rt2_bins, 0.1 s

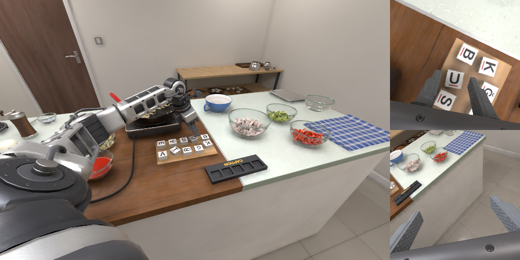R 277 -279 347, 75 33 -57, 38 -92 -4, 110. L 509 446 65, 32 -11 -94, -32 -95 0, 44. Base. Head 43 33. Camera 105 61 430, 62 57 -54, 68 -73 0

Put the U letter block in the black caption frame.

0 128 128 128 128 128 128 0 127 127 122 128 128 130 152 128 128 128 128 128
